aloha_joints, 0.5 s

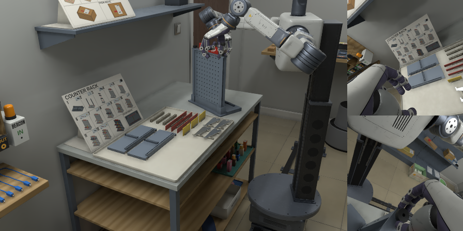R joints 91 15 -77 87 127 -94 -72, 419 34 369, 0 -1 -100, -87 49 0, 20, tips 14 27 124, 23 62 125, 6 64 125, -10 41 65, -22 39 59. L joints 23 89 10 109 90 -86 15, 450 462 457, 0 0 -100, -100 7 0, 33, tips 15 -23 125, 24 -70 125, 6 -71 125, -10 -40 66, -21 -39 59. Torso joints 774. Base. Camera 364 1865 791, 17 -90 -40, -98 -18 -2
[0.410, 1.550, 0.176, 1.894, 1.575, -1.509, 0.258, 0.34, 0.015, -0.023, 0.125, 0.024, -0.070, 0.125, 0.006, -0.071, 0.125, -0.010, -0.040, 0.066, -0.021, -0.039, 0.059, 1.595, 0.260, -1.337, 1.518, 2.212, -1.647, -1.257, 0.21, 0.014, 0.027, 0.124, 0.023, 0.062, 0.125, 0.006, 0.064, 0.125, -0.010, 0.041, 0.065, -0.022, 0.039, 0.059, 0.774, 0.000, 0.000, 0.000]

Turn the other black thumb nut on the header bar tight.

[0.408, 1.567, 0.170, 1.889, 1.588, -1.496, 0.256, 0.34, 0.015, -0.023, 0.125, 0.024, -0.070, 0.126, 0.006, -0.070, 0.126, -0.010, -0.040, 0.066, -0.021, -0.039, 0.060, 1.768, 0.539, -1.517, 1.946, 1.888, -1.014, -0.165, 0.03, 0.017, 0.048, 0.118, 0.023, 0.052, 0.122, 0.006, 0.054, 0.121, -0.010, 0.041, 0.060, -0.021, 0.040, 0.055, 0.772, 0.000, 0.000, 0.000]
